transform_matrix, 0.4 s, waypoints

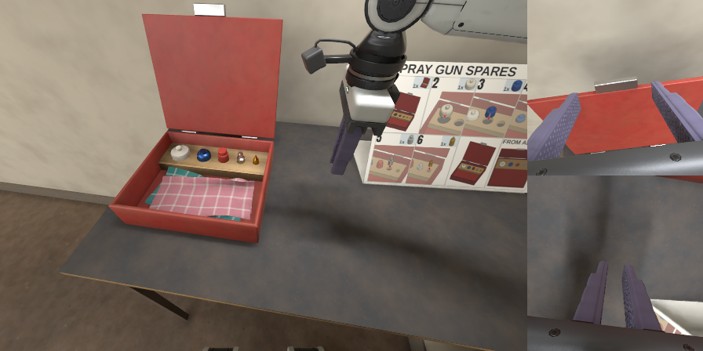R 450 -150 148, 0 0 -100, 99 -16 0, 20. L 675 123 400, 69 -10 -71, -15 -99 0, 94. Head 0 48. Camera 149 0 444, 67 0 -74, 0 -100 0
right matrix: 0.158 0.987 0.001 0.450 0.987 -0.158 -0.002 -0.150 -0.002 0.001 -1.000 0.148; gripper: 0.020
left matrix: 0.705 -0.149 0.694 0.675 -0.107 -0.989 -0.105 0.123 0.702 0.000 -0.713 0.400; gripper: 0.094
head: -0.002 0.836

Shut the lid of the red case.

right matrix: 0.158 0.988 0.001 0.450 0.988 -0.158 -0.002 -0.150 -0.002 0.001 -1.000 0.148
left matrix: 0.699 -0.154 0.698 0.717 -0.109 -0.988 -0.108 0.115 0.707 -0.001 -0.707 0.357; gripper: 0.088
